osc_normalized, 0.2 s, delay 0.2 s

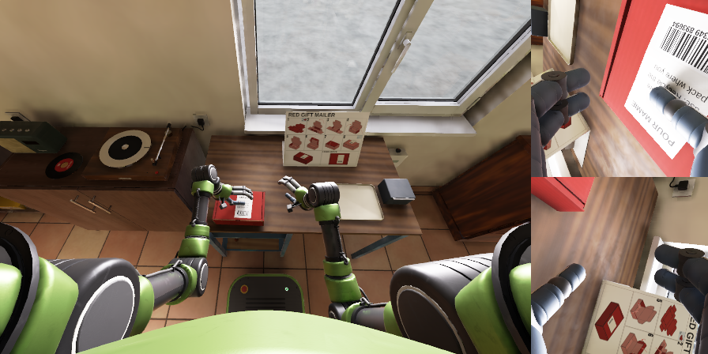R 494 -85 195, 65 54 -53, 41 34 85, 59, tips 0 -39 146, 12 38 147, -12 38 147. L 486 88 110, 0 -81 -58, -15 57 -80, 51, tips 0 35 146, 12 -33 147, -12 -33 146. Base. Head 0 58. Camera 101 0 917, 53 0 -85, 0 -100 0

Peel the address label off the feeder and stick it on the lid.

[0.000, 0.000, 0.000, 0.000, 0.000, 0.000, 0.06, 0.000, 0.000, 0.000, 0.000, 0.000, 0.000, 0.000, 0.000, 0.000, -0.096, 0.004, -0.003, 0.000, 0.000, 0.000, -0.13, 0.000, -0.006, 0.000, 0.000, 0.000, 0.000, 0.000, 0.000, 0.000, 0.000, 0.000, 0.000, 0.000, 0.000]
